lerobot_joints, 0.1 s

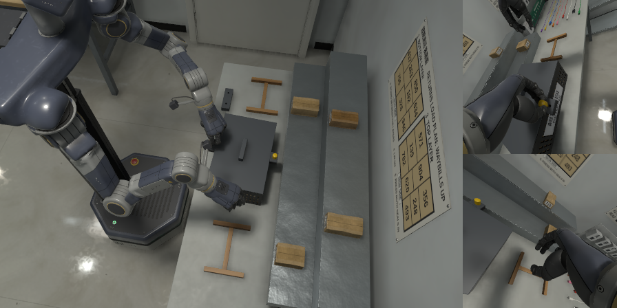R joints 30 35 -31 100 14 -92 13, 546 -240 231, 1 3 -100, 100 -9 0, 33, tips 14 23 125, 24 71 125, 6 70 125, -10 40 66, -21 39 60. L joints 37 40 -79 105 39 -72 4, 437 9 163, 0 0 -100, -64 77 0, 9, tips 15 -35 124, 23 -58 125, 6 -59 125, -10 -43 56, -22 -42 51. Torso joints 652. Base. Camera 621 -654 1312, -8 47 -88, 99 17 0
{"right_j1.pos": 30.1, "right_j2.pos": 34.6, "right_j3.pos": -30.7, "right_j4.pos": 100.4, "right_j5.pos": 14.0, "right_j6.pos": -92.2, "right_j7.pos": 13.2, "right_grip.pos": 34, "right_thumb_x.pos": 14.5, "right_thumb_y.pos": 22.7, "right_thumb_z.pos": 124.7, "right_index_x.pos": 23.6, "right_index_y.pos": 70.8, "right_index_z.pos": 125.2, "right_middle_x.pos": 6.1, "right_middle_y.pos": 70.2, "right_middle_z.pos": 125.5, "right_ring_x.pos": -10.0, "right_ring_y.pos": 39.9, "right_ring_z.pos": 66.1, "right_little_x.pos": -21.4, "right_little_y.pos": 38.7, "right_little_z.pos": 59.5, "left_j1.pos": 36.9, "left_j2.pos": 40.3, "left_j3.pos": -78.7, "left_j4.pos": 105.1, "left_j5.pos": 39.0, "left_j6.pos": -71.7, "left_j7.pos": 4.1, "left_grip.pos": 9, "left_thumb_x.pos": 15.1, "left_thumb_y.pos": -34.5, "left_thumb_z.pos": 123.6, "left_index_x.pos": 23.3, "left_index_y.pos": -58.4, "left_index_z.pos": 125.1, "left_middle_x.pos": 6.3, "left_middle_y.pos": -58.8, "left_middle_z.pos": 125.0, "left_ring_x.pos": -10.3, "left_ring_y.pos": -43.0, "left_ring_z.pos": 56.1, "left_little_x.pos": -22.1, "left_little_y.pos": -42.3, "left_little_z.pos": 50.8, "t1.pos": 652.0, "forward.pos": 0.0, "left.pos": 0.0, "turn_left.pos": 0.0}

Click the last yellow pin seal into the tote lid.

{"right_j1.pos": 30.1, "right_j2.pos": 34.6, "right_j3.pos": -30.7, "right_j4.pos": 100.4, "right_j5.pos": 14.0, "right_j6.pos": -92.2, "right_j7.pos": 13.2, "right_grip.pos": 34, "right_thumb_x.pos": 14.5, "right_thumb_y.pos": 22.8, "right_thumb_z.pos": 124.7, "right_index_x.pos": 23.6, "right_index_y.pos": 70.8, "right_index_z.pos": 125.2, "right_middle_x.pos": 6.1, "right_middle_y.pos": 70.2, "right_middle_z.pos": 125.4, "right_ring_x.pos": -10.0, "right_ring_y.pos": 40.2, "right_ring_z.pos": 65.6, "right_little_x.pos": -21.1, "right_little_y.pos": 38.6, "right_little_z.pos": 59.5, "left_j1.pos": 36.7, "left_j2.pos": 39.9, "left_j3.pos": -78.9, "left_j4.pos": 104.6, "left_j5.pos": 38.5, "left_j6.pos": -71.2, "left_j7.pos": 4.1, "left_grip.pos": 0, "left_thumb_x.pos": 15.6, "left_thumb_y.pos": -53.6, "left_thumb_z.pos": 116.6, "left_index_x.pos": 21.7, "left_index_y.pos": -49.6, "left_index_z.pos": 122.0, "left_middle_x.pos": 5.7, "left_middle_y.pos": -47.7, "left_middle_z.pos": 119.8, "left_ring_x.pos": -10.7, "left_ring_y.pos": -42.5, "left_ring_z.pos": 55.9, "left_little_x.pos": -21.7, "left_little_y.pos": -42.3, "left_little_z.pos": 50.7, "t1.pos": 652.0, "forward.pos": 0.1, "left.pos": 0.0, "turn_left.pos": 0.0}
